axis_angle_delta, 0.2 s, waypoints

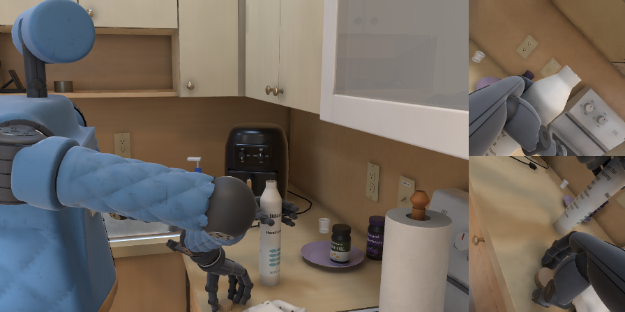R 406 3 19, -1 0 -100, 83 56 -1, 46, tips 17 15 124, 26 77 125, 6 78 125, -15 78 121. L 570 70 196, 55 -82 -14, -83 -56 -1, 81, tips 16 2 124, 28 -96 125, 6 -95 125, -17 -95 121. Camera 213 -940 570, 22 96 -20, 97 -23 0

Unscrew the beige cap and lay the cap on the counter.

right position: 0.0 0.0 0.8; gripper: 4.7; thumb: 0.0 -0.1 0.0; index: 0.0 0.0 0.0; middle: 0.0 0.0 0.0; ring: 0.0 0.0 0.0
left position: -0.4 0.6 0.0; rotation: 0.22 -0.62 -0.75 0.5; gripper: 8.1; thumb: 0.0 -0.1 0.0; index: 0.0 0.1 -0.1; middle: 0.0 0.0 0.0; ring: 0.0 0.0 0.0
